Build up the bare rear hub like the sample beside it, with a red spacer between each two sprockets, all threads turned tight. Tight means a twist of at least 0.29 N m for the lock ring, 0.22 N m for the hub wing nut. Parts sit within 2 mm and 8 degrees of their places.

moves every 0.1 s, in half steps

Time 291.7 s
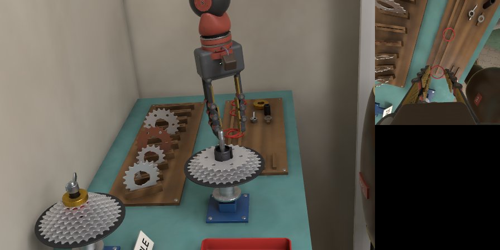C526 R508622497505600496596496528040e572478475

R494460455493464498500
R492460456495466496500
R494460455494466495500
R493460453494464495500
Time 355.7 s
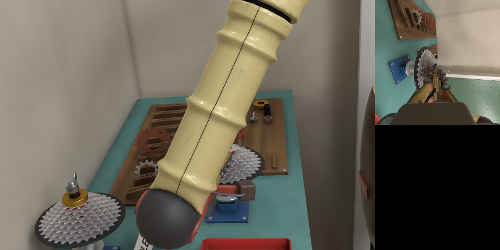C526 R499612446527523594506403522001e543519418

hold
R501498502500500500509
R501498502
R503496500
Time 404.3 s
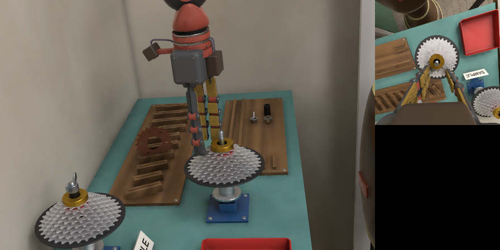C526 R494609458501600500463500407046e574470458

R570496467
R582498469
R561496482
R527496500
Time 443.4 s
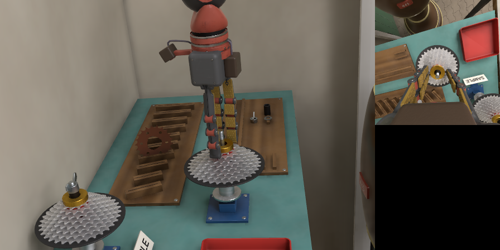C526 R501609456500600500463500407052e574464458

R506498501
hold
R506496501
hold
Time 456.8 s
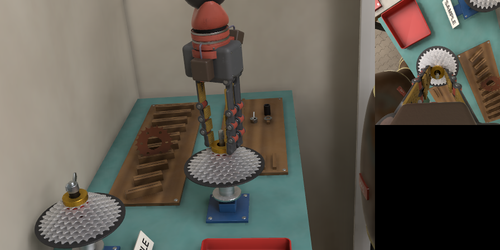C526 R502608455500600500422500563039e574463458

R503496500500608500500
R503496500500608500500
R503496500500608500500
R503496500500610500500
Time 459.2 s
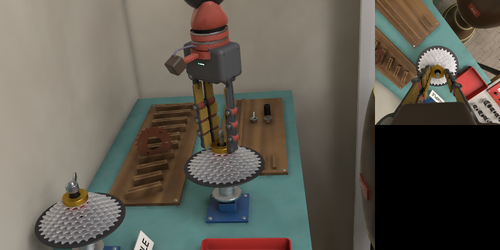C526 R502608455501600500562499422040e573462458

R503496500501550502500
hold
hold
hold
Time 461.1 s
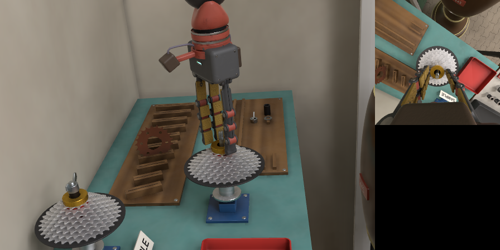C526 R502607455500600500544500410048e574462458

R506446511500496500500
R512426526500492500500
R518434551500490500500
R527466580499488498500
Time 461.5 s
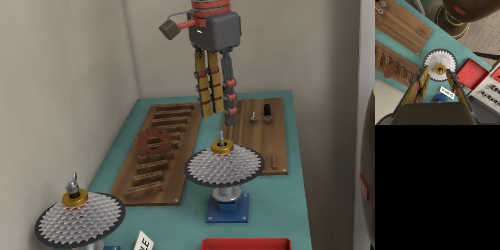C526 R504594461499600500548501412048e583457459

R533504595499488498482
R533524600500488500500
R534534599502488499500
R536536598502488499500
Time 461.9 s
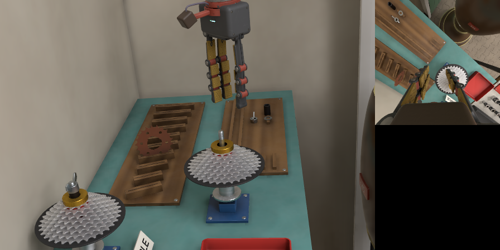C526 R509597479499600499555499416048e585457466

R536536598503488500500
R536536598503488500500
R535536596503488500500
R535536596504488499500
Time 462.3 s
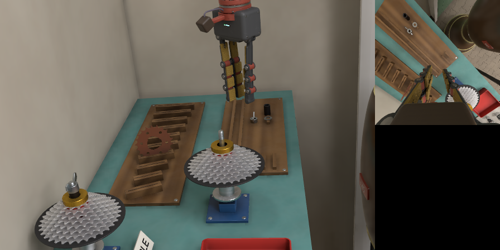C526 R517606503500600498563499422030e581460474

R535536596504488499500
R535536596503488500500
R535538596503488500500
R536538595503488500500
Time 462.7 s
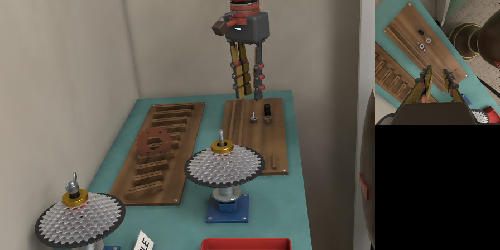C526 R524615524500600499570499428030e578465485

R535536596503488500500
R533536598504488499500
R532536593504488499500
R533534588502488499500
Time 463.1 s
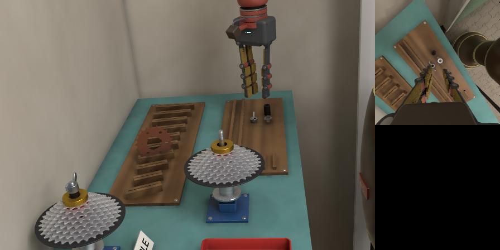C526 R531623545500600499576500435030e576471499

R526532568502492499500
R515534536503494500500
R507526512
R503510500
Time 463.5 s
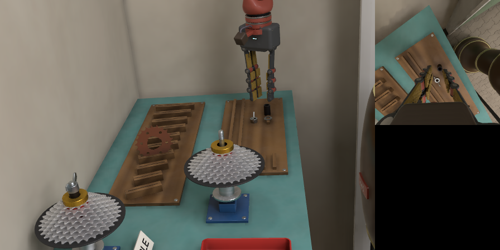C526 R535630555500600499579499439030e574477507

R502500499
hold
hold
hold
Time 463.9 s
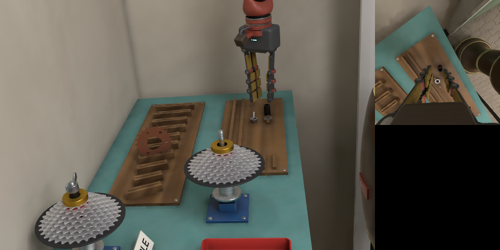C526 R535631555500600500579500439030e574477508

hold
R501496494
hold
hold
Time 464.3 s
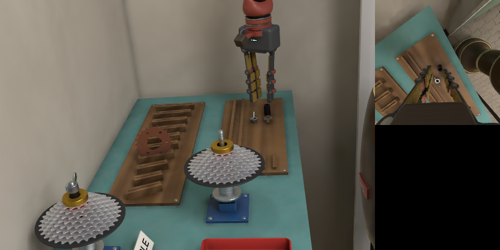C526 R535631555500600500579500439030e574477507

hold
hold
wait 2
R511504494502502499500e493498510
R517514492502504499500
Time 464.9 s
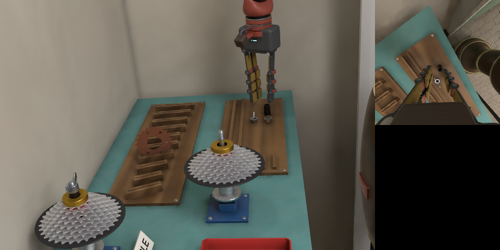C526 R535631555500600500579500438030e574477508

R512522496
R508526497
R502514499
hold
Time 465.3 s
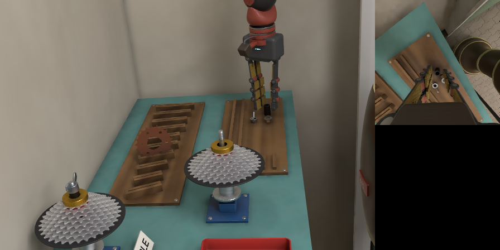C526 R537636554500600500578500437030e572479510

hold
R503496498500500500482
hold
hold
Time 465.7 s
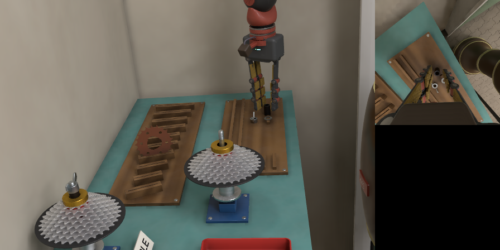C526 R537637554500600500578500437030e572479510

hold
hold
hold
hold
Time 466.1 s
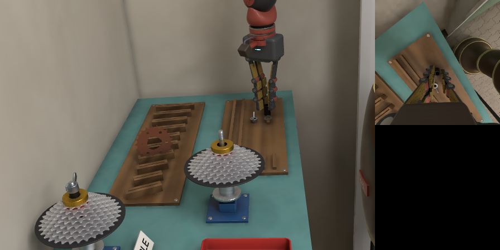C526 R537637554501600500578500437016e572479510

hold
R502492499
R500478497500500500495
R497464490501498502500
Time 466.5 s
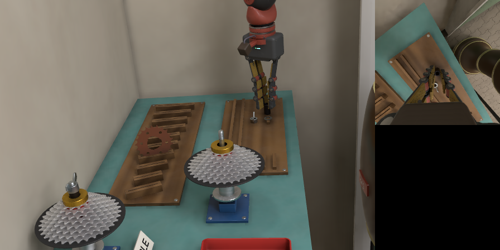C526 R537635554501600500578500437015e573478509

R489458461500494500500
R480458433500490500500
R472460416500486500500
R470460410498486501500
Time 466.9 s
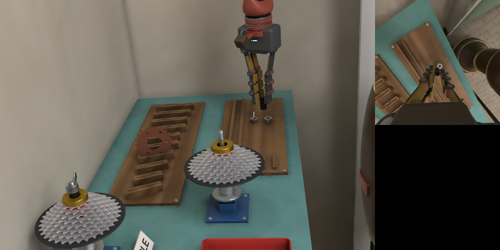C526 R532626542500600501582501443015e574471499

R470462410497486500500
R470462410497486500500
R469462408497488500500
R469462408497488500500
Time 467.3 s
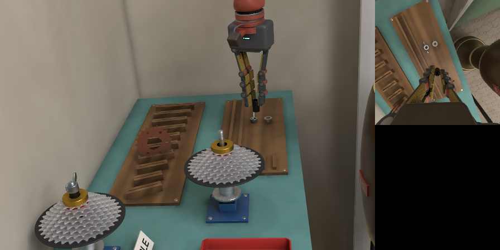C526 R525619522501600501587500451015e575465486

R469462408498486501500
R471462407498486501500
R471460407496486501500
R469460408496486501500
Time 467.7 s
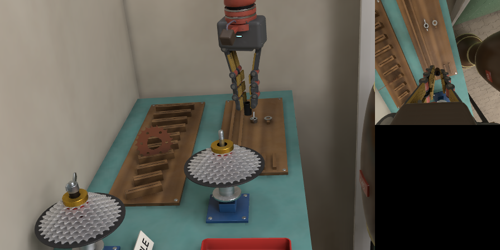C526 R519611502500600502592500461015e578460474

R467462410497486500500
R469462408497486500500
R469462408497488500500
R469462408497488500500
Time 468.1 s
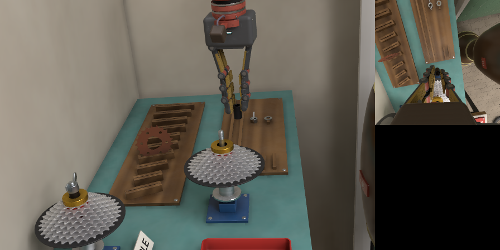C526 R512603482501600502596500471015e581457466

R467462410496486501500
R469462411496486501500
R472464419497488500500
R475470429497488500500
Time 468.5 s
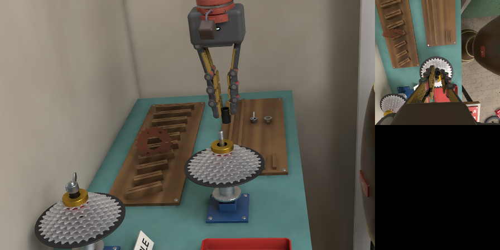C526 R505595463500600502598500480015e582455460

R485486449497492500500
R490498470
R497502490498498501500
R500500500
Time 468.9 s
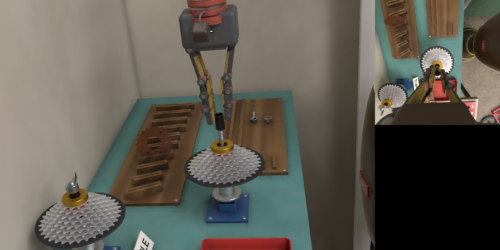C526 R502594455500600501599500484015e580455458

hold
hold
hold
hold
R502496503
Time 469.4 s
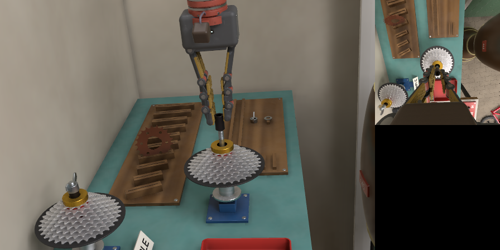C526 R502594455500600501599500485015e580455458

hold
hold
R502498503
hold
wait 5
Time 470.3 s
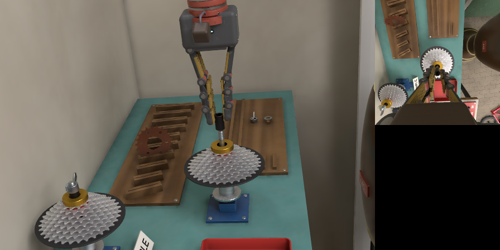C526 R502594455500600501599500485015e580455458

R502500503
R502504503
R502508503
R501508502
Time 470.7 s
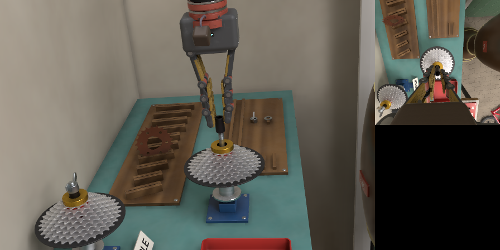C526 R502596455500600501599500485015e579456458

R503508500
R504508502
R504508502
R502508503
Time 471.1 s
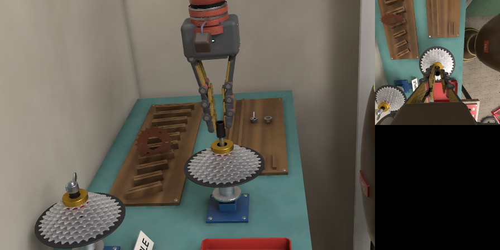C526 R502598455500600501599500485015e578456458

R501508502
R501508502
R503508500
R504508502
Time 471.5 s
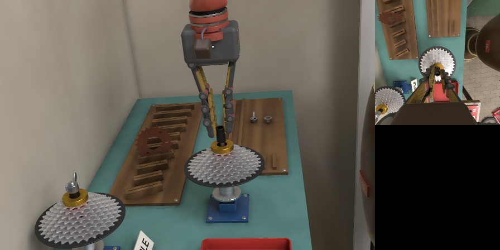C526 R502601455500600501599500485015e576457458

R504508502
R502508503
R501508502
R501508502
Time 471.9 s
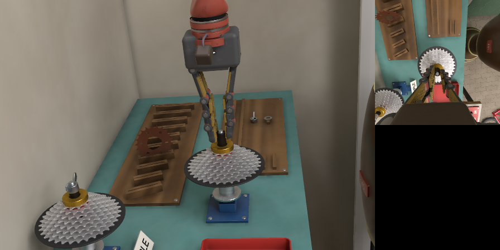C526 R502603455500600501599500485015e574458458

R503508500
R504508502
R504508502
R501506502
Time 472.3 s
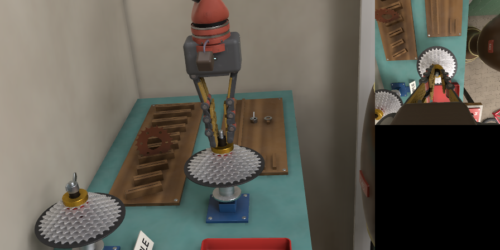C526 R502606455500600501599500485015e573459458

R501502502
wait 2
R502496503500500500510
R501496502500500500509
hold
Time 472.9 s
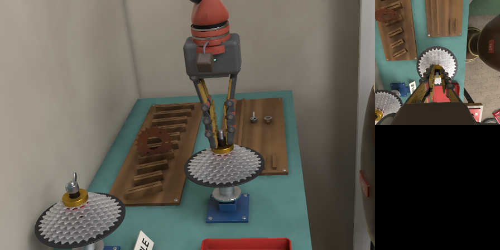C526 R502606455500600501599500485015e572460457

hold
hold
hold
hold
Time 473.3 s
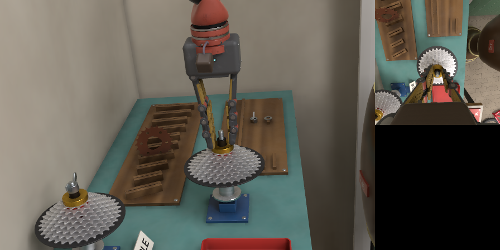C526 R502606455500600501599500485024e572460457

R502482503
R504460505
R508438517
R516426535
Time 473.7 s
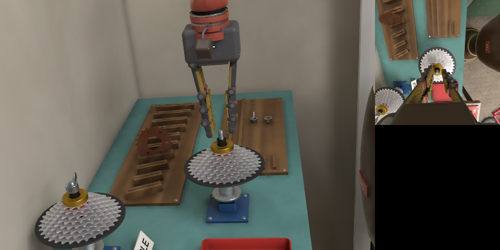C526 R502599457500600501599500485024e578457458

R525454564
R536498588499500498500
R539530599
R536540598
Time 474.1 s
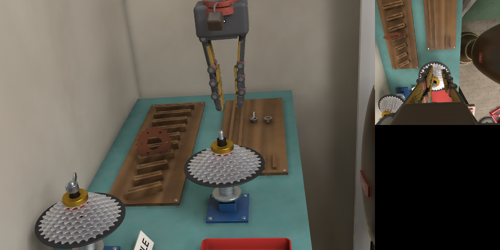C526 R508595471500600500599500485024e584455463

R539544596
R542544596
R542542596
R542544596
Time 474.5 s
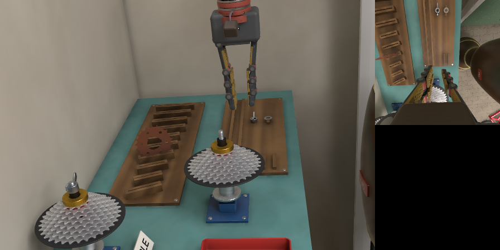C526 R516605492500600499599500485024e581457471

R539544596
R539544596
R539544596
R539544596
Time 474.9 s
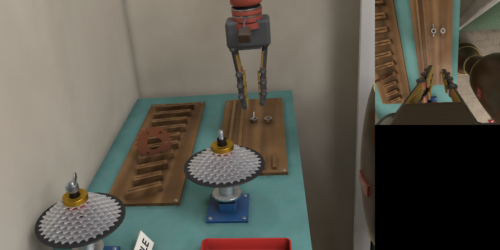C526 R524614513500600499599500485024e577462482

R539544596503500500500
R541544595
R538542591
R536540585502500499500
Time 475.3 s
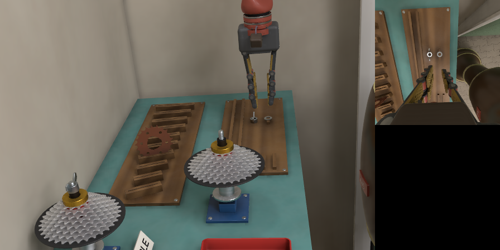C526 R531624534500600499599500485024e574469497

R526540558
R513538528
R506524508
hold
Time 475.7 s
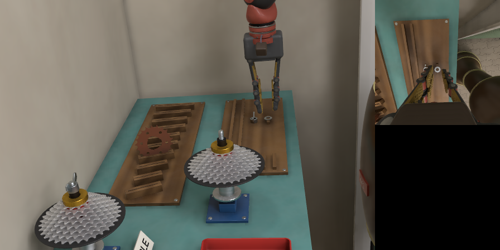C526 R536633545501600499599499485024e572475505

hold
hold
R502498499
hold
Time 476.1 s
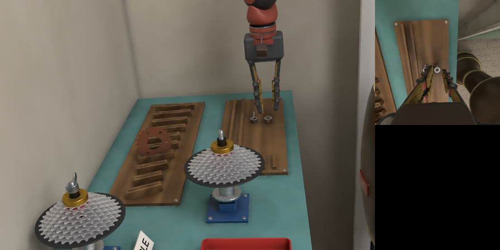C526 R536633545501600499599499485024e572475505

R500498497
hold
R502498496
hold
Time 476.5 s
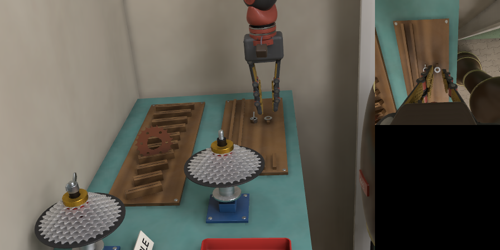C526 R536634544501600500599499485024e572475505

hold
hold
hold
hold
hold
hold
R503494498
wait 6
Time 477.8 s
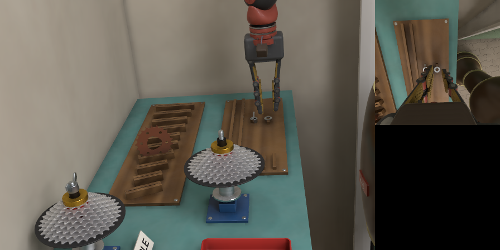C526 R536633544501600500599499485024e572475504

R500510497501500502500
R499524498
R500530497
R502524499
